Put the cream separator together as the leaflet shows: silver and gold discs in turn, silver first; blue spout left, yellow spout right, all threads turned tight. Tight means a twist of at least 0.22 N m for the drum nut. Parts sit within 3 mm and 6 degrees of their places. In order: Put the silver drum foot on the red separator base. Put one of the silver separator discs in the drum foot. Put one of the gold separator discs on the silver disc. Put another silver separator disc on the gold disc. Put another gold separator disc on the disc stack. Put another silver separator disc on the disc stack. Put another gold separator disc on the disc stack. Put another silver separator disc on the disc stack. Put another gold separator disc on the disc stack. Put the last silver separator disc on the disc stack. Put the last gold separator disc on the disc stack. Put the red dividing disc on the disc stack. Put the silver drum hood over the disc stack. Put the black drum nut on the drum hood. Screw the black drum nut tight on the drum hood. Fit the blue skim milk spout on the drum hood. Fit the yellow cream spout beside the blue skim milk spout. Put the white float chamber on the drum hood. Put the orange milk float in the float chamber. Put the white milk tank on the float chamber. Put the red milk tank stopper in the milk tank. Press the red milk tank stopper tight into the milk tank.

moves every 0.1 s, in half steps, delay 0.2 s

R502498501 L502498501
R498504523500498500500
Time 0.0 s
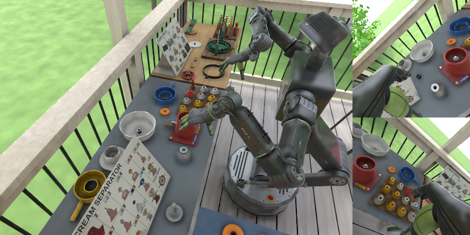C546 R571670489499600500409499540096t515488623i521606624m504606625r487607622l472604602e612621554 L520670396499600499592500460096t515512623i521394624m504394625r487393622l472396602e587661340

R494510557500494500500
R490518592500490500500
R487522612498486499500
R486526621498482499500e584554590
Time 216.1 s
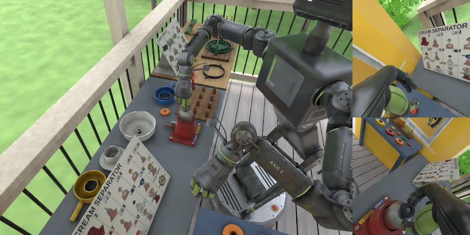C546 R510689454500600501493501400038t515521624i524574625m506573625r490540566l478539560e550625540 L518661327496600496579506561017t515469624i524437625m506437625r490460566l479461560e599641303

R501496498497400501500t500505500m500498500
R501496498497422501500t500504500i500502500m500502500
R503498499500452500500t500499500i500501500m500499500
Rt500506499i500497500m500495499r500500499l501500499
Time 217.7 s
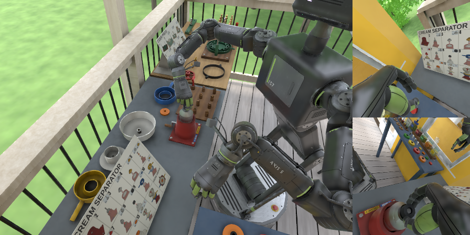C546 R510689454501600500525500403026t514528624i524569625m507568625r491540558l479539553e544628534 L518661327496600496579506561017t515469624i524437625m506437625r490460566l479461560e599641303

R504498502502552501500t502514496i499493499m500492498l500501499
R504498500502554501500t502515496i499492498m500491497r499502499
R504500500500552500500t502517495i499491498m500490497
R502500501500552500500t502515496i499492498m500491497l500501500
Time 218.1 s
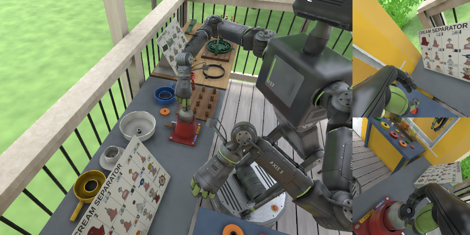C546 R510689454500600500487500401025t515528624i524569625m506568625r490541556l478541551e549625539 L518661327496600496579506561017t515469624i524437625m506437625r490460566l479461560e599641303

R502500501503552499500t503518495i499491498m500490497
R504500502503554499500t503520494i498490498m500489496
R502500501500554500500t503518495i498491498m500490497
R502500501500554500500t503520493i498490497m500489496
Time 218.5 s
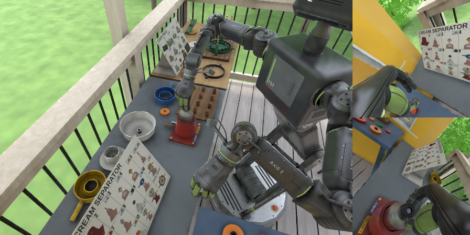C546 R511689453500600501450501413025t515528624i524569625m506568625r490543556l478542551e553625542 L518661327496600496579506561017t515469624i524437625m506437625r490460566l479461560e599641303

R503500499502554501500t503521493
R502500501502554501500
R502500501500552500500t505521493
R502500501500550500500
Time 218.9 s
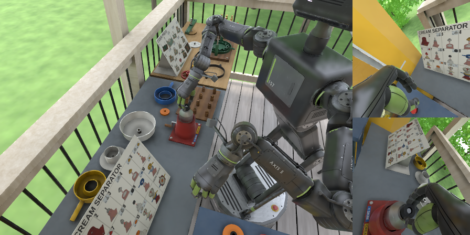C546 R511689453500600500421500439025t513528624i524568625m507568625r490543556l478542551e552626541 L518661327496600496579506561017t515469624i524437625m506437625r490460566l479461560e599641303

R500500500500540500500
R502498501500482500500t509521493m499487495
hold
Rt510522493m499488496
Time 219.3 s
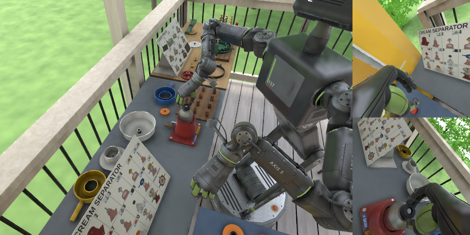C546 R511689452500600500407500463025t510528624i524567625m507568625r490543556l478542551e547629537 L518661327496600496579506561017t515469624i524437625m506437625r490460566l479461560e599641303

R502498501
hold
R503498499500506500500t508525491i498488497m499486495
R503496499500516500500t508526491i498487497
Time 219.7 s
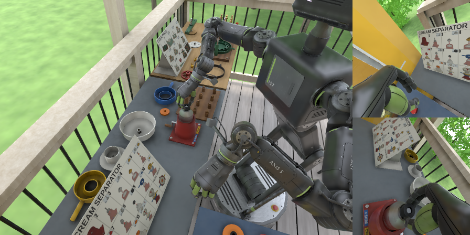C546 R511689453500600500413500451025t514528624i524568625m507568625r490543556l478542551e550628539 L518661327496600496579506561017t515469624i524437625m506437625r490460566l479461560e599641303

R501496498500522500500
R501498498500524500500t509527490m499485494
R503498499500524500500t510527490
R502498501500524500500t511527490
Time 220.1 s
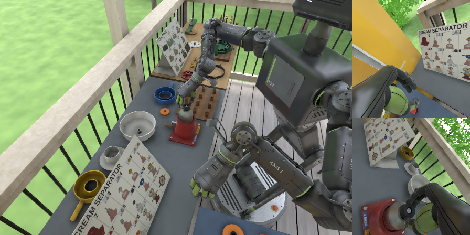C546 R511689453500600500408500461025t512528624i524568625m506568625r490543556l478542551e548629538 L518661327496600496579506561017t515469624i524437625m506437625r490460566l479461560e599641303

R502498501500520500500
hold
hold
hold
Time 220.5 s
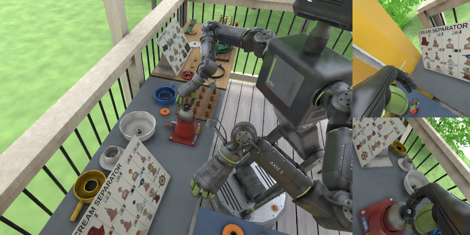C546 R511689452500600499403500475024t516529624i524566625m506568625r490543556l478542551e546631535 L518661327496600496579506561017t515469624i524437625m506437625r490460566l479461560e599641303

Rt504514496i499495498m500492497
Rt499500500i500499500m500499500
Rt500498500i500502500m500502500
Rt500496500i500504500m500504500
R502498501500502500500t500493500i500507500m500506500r500499502l500499501
Rt500493500i499507500r501497503l500500503
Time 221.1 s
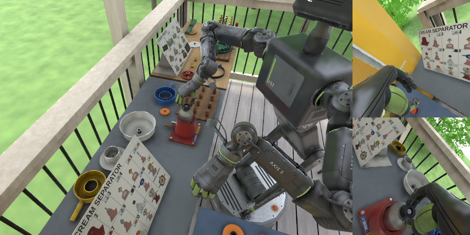C546 R511689453500600499403500475027t515527624i524567625m506570626r490543556l478542551e545631535 L518661327496600496579506561017t515469624i524437625m506437625r490460566l479461560e599641303

Rt499495500m500501499r500498506l500499503
Ri499500500m500499499r500499504l501498506
Rm500499500r500500503
Rr500500502l500500503
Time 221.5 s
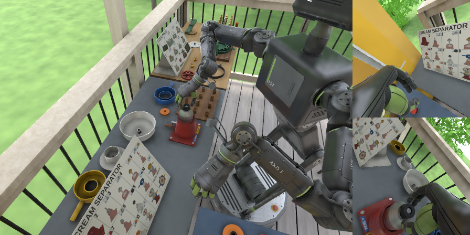C546 R511689453500600500403500476040t516520624i524575625m506575625r490540559l478541553e545631535 L518661327496600496579506561017t515469624i524437625m506437625r490460566l479461560e599641303

Rr500500502l500500502
Rr500500502
Rr500500502
Rr500500502l501500501
Rr500500502
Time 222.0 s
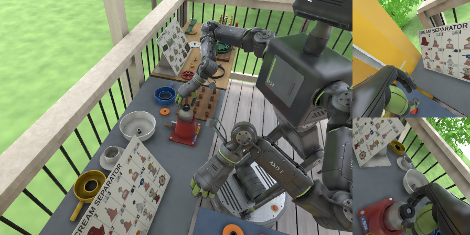C546 R511689453500600499403500476040t515519624i523574625m506574625r490540564l478539559e545631535 L518661327496600496579506561017t515469624i524437625m506437625r490460566l479461560e599641303

hold
R503498499
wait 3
R502476501
R499456502t500505500i500495500m500494500
R487454510500504500500t500511500i500489500m500489500
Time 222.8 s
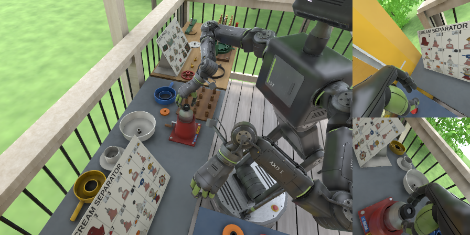C546 R511689453500600500403500476040t515519624i523574625m506574625r490540566l479540560e545631535 L518661327496600496579506561017t515469624i524437625m506437625r490460566l479461560e599641303

R468466523501512498500t500502500i501500500m500499499
R439490549501522498500t501511498i500496499m500495498r500500498l500500499
R414510569501532498500t500503500i500496500m500496500r500501500l500499500e512488512
R411528585500540496500t500502501i500497501m500497501r500500501
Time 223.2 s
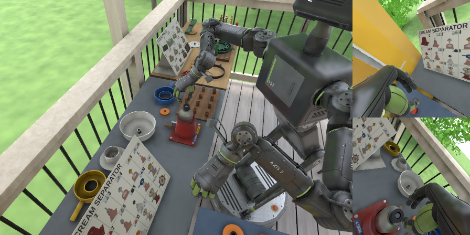C546 R506681456500600500402500482028t515526624i524568625m506568625r490540566l479540560e546628536 L518661327496600496579506561017t515469624i524437625m506437625r490460566l479461560e599641303

R415536593500546496500t499500501i500497501m500497501r500500501
R425546600500550496500t500504499i500498499m500497499
R435550602500552496500t501516495i499492497m500491497r500500497l500501498
R442552605500556496500t501505499i500497499m500498499r500500499l500501500
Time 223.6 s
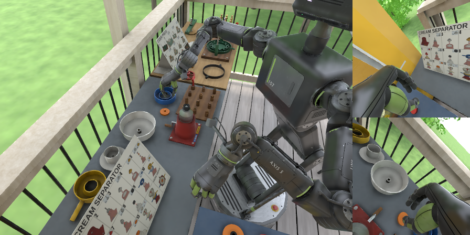C546 R487688475504600499401504513020t515529624i524564626m506564625r490540566l479539560e548627538 L518661327496600496579506561017t515469624i524437625m506437625r490460566l479461560e599641303

R449554609499556497500t501511497i499494499m500495498r500500498l500501498
R459556611499556497500t499491503i501505502m500504502r500500502l500500501e493510492
R466556614499556497500i500503502m500504502e493510492
R473554615497552497500t499491503i501504501e494512493
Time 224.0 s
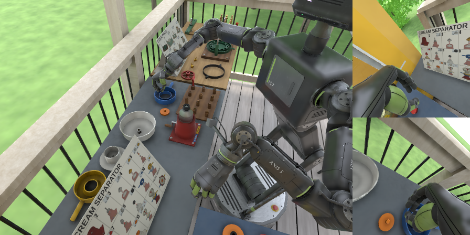C546 R474700499507600496414508551003t516540622i523558624m506558623r490540564l478540558e549630538 L518661327496600496579506561017t515469624i524437625m506437625r490460566l479461560e599641303

R483558617497548497500
R493556618498544499500t500499500
R501554615498538499500
R508542595498528499500
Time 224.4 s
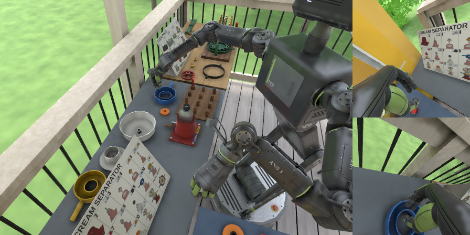C546 R469712524507599491440512579017t515531625i524562625m506563625r490540566l478539559e547632537 L518661327496600496579506561017t515469624i524437625m506437625r490460566l479461560e599642303

R510530570500518500500
R507514538502510501500
hold
hold
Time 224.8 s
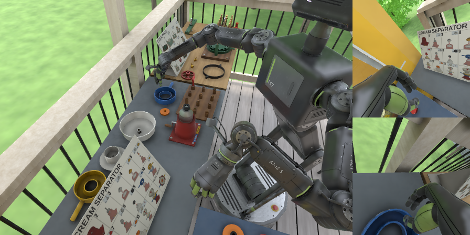C546 R470721543506599488456513589017t515531624i524563625m506563625r490540566l478539559e548636536 L518661327496600496579506561017t515469624i524437625m506437625r490460566l479461560e599641303

hold
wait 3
R503496497
hold
hold
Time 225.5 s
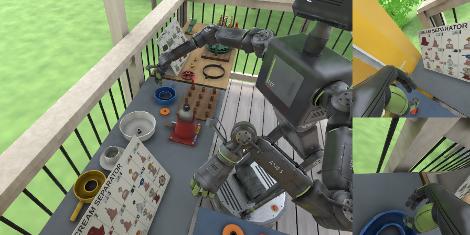C546 R470722543506599489457513589017t515531624i524563625m506563625r490540566l478539559e548636536 L518661327496600496579506561017t515469624i524437625m506437625r490460566l479461560e599641303

hold
R505504502500498500500
R511514505498498499500
R511524505
R507528503
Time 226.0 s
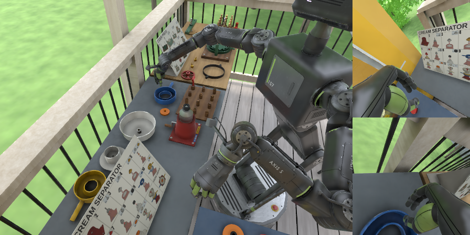C546 R471722543506599489456513589017t515531624i524563625m506563625r490540566l478539559e548636536 L518661327496600496579506561017t515469624i524437625m506437625r490460566l479461560e599641303

R504532500
R503530499
R503520499
R503510497
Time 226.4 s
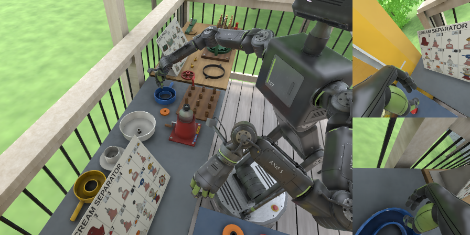C546 R472729544506599488456514589017t515531624i524563625m506563625r490540566l478539559e547639535 L518661327496600496579506561017t515469624i524437625m506437625r490460566l479461560e599641303

R503502499
hold
hold
hold
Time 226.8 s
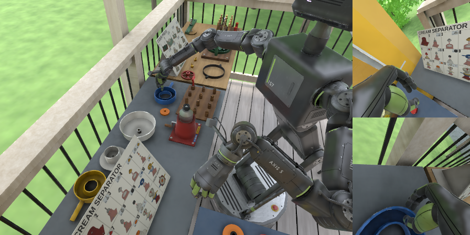C546 R472732544506599488456514589017t515531624i524563625m506563625r490540566l478539559e547641533 L518661327496600496579506561017t515469624i524437625m506437625r490460566l479461560e599641303

Rt500505500i500496500m500495500
hold
Rt500505500i500496500m500495500
Rt500504500i500496500m500494500
Rt500504500i500496500m500495500
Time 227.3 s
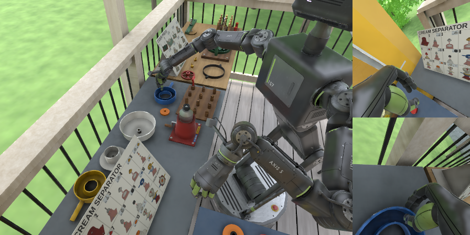C546 R472732544506599488456513589009t515535624i524559625m506558626r490540566l478539559e547641533 L518661327496600496579506561017t515469624i524437625m506437625r490460566l479461560e599641303

Rt500504500i500496500m500494500
Rt500504500i500495500
Rt500501500i500495500m500500499
Rt501510497i499496499m499494497r500500499
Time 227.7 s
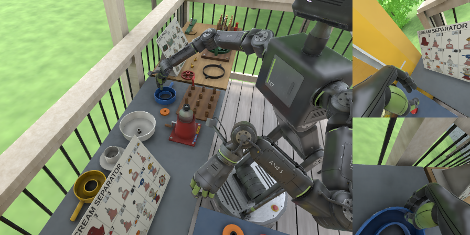C546 R472732544506599488456513589001t515538625i524555625m506553626r490540566l478539559e547641533 L518661327496600496579506561017t515469624i524437625m506437625r490460566l479461560e599641303

Rt504530485i496488494m498485491r500500497l501500498
Rt507544472i494481489m498478486
Rt505537478i496484491m498482489r500500497l501501497
Rt504535480r500500497
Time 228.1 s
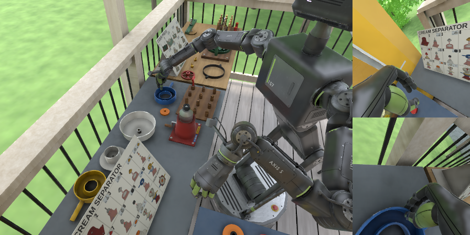C546 R472732544506599488456513589000t516540624i523552625m508552625r490540564l479539558e547641533 L518661327496600496579506561017t515469624i524437625m506437625r490460566l479461560e599641303

Rr500500497l501500498
Rr500500497l500500498
hold
Ri499482491r500500497l500500498
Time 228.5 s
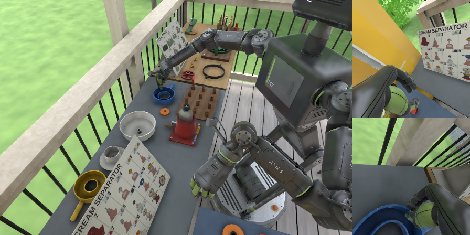C546 R472732544506599488456513589000t515542624i520553625m506551625r490540561l479540556e547641533 L518661327496600496579506561017t515469624i524437625m506437625r490460566l479461560e599641303

hold
Rt504534480r500501498l500501498
R503494499i496485492r500501498l500501498
hold
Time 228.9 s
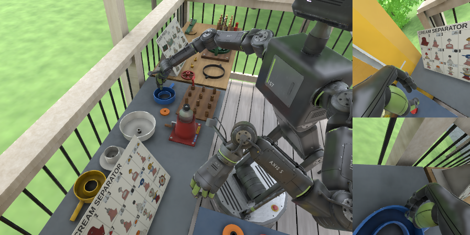C546 R472732544506599488456513589000t516541624i524552624m506551625r490540558l479540553e547641533 L518661327496600496579506561017t515469624i524437625m506437625r490460566l479461560e599641303

hold
Ri495487493r499501499l500501499
hold
R501492498500498500500
R498470495500492500500i494487494r500502500
R496444485499482502500e509466519
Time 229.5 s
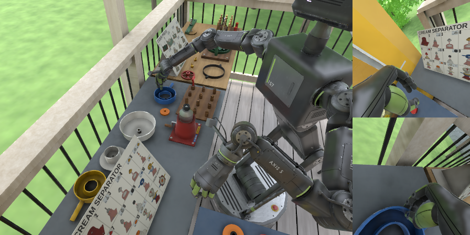C546 R472732544506599488456513589000t516541624i526551624m506551625r490541556l478542551e547641533 L518661327496600496579506561017t515469624i524437625m506437625r490460566l479461560e599641303

R493418462499462502500
R490402439500442500500t504537478i493486493m498481488
R490406423500432500500t505541474i493484492m498479486
R492418415500430500500t506545469i492482490m498477484
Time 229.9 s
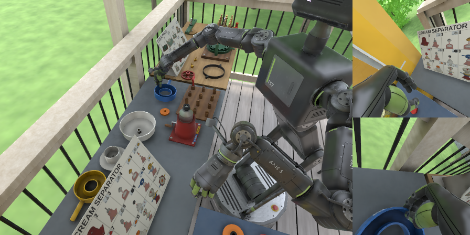C546 R471722541507599489443513581000t516541624i527551624m506551625r490543556l478542551e549635538 L518661327496600496579506561017t515469624i524437625m506437625r490460566l479461560e599641303

R497428413500430500500t507546466i493479488m497476483
R502434411498430499500t508546467
R508440409498430499500
R514442405500430500500
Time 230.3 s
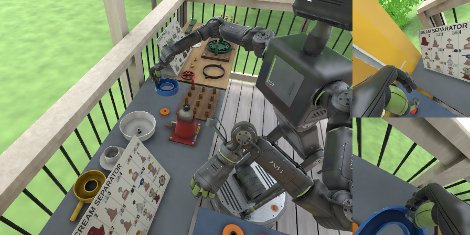C546 R469704523511599495410512542000t515542623i524552624m506551625r490543556l478542551e554629542 L518661327496600496579506561017t515469624i524437625m506437625r490460566l479461560e599641303

R520446406500428500500
R526448407500428500500
R534452405500430500500
R540454406498430499500e484490491
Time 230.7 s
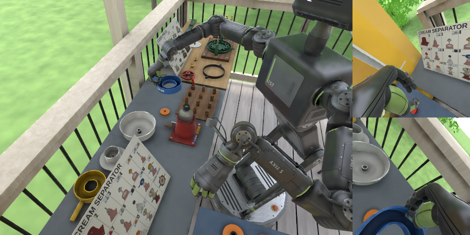C546 R471693504513599502401513491000t515542623i524552624m506551625r490543556l478542551e554626542 L518661327496600496579506561017t515469624i524437625m506437625r490460566l479461560e599641303

R546456407498430499500
R550458408500430500500
R558462410500428500500
R562462411500428500500
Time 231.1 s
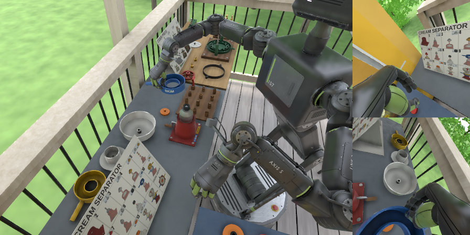C546 R478683483510599508419513443000t515542623i524552624m506551625r490543556l478542551e552625541 L518661327496600496579506561017t515469624i524437625m506437625r490460566l479461560e599641303

R566466416500430500500
R571468415500430500500
R575472415500430500500
R578478414500430500500e456500456
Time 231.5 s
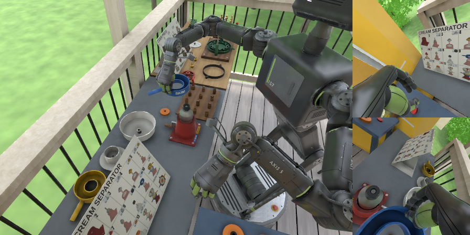C546 R491676464504599512460513409000t515542623i524552624m506551625r490543556l478542551e547625537 L518661327496600496579506561017t515469624i524437625m506437625r490460566l479461560e599641303

R583490412500432500500e454502451
R582502414500434500500e453508444
R564520435501448498500
R542528460501466498500
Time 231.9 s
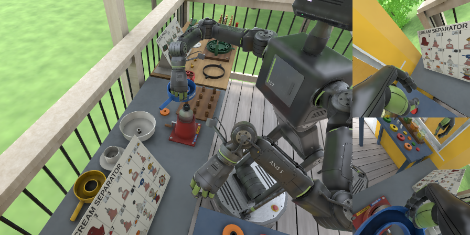C546 R507672445497599513510513401000t515542623i524552624m506551625r490543556l478542551e538626528 L518661327496600496579506561017t515469624i524437625m506437625r490460566l479461560e599641303

R522522481500484500500
hold
hold
hold
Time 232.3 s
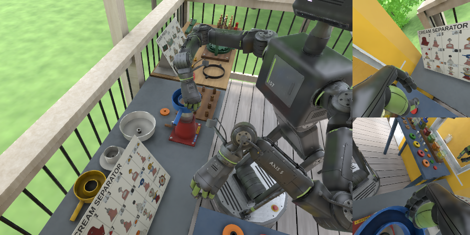C546 R516677435495599512538513408000t515542623i524552624m506551625r490543556l478542551e532629520 L518661327496600496579506561017t515469624i524437625m506437625r490460566l479461560e599641303

hold
hold
R502498501t507545467
R501500503
hold
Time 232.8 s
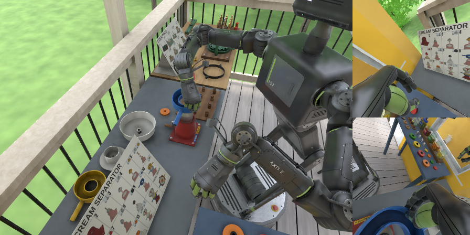C546 R516677435495599512538513408000t515542623i524552624m506551625r490543556l478542551e532629520 L518661327496600496579506561017t515469624i524437625m506437625r490460566l479461560e599641303

hold
hold
R502504505494500504500
R502512510487500505500
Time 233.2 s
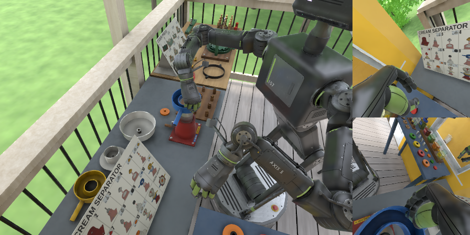C546 R516678435495599512538513408000t515542623i524552624m506551625r490543556l478542551e532629521 L518661327496600496579506561017t515469624i524437625m506437625r490460566l479461560e599641303

R505524509489500504500
R503534503
R502548501
R500560500
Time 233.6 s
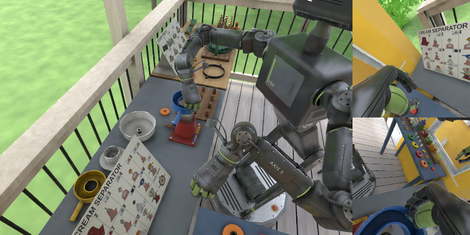C546 R516681436492600505537508408000t515542623i524552624m506551625r490543556l478542551e535631524 L518661327496600496579506561017t515469624i524437625m506437625r490460566l479461560e599641303

R503564499
R503560499
R502544501
R502526501
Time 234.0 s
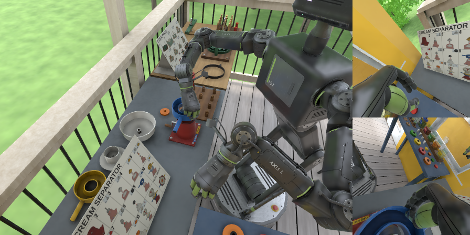C546 R516693436492600505537508408000t515542623i524552624m506551625r490543556l478542551e536636524 L518661327496600496579506561017t515469624i524437625m506437625r490460566l479461560e599641303

R502512501
Re496496498
hold
hold
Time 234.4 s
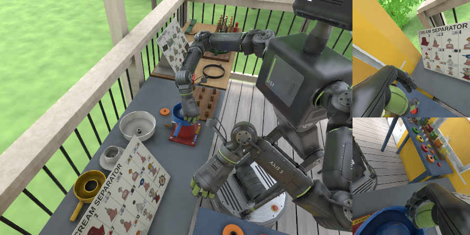C546 R516701436492600505538508408000t515542623i524552624m506551625r490543556l478542551e536639523 L518661327496600496579506561017t515469624i524437625m506437625r490460566l479461560e599641303

hold
R502498501500502500500
R503500499
R503504499
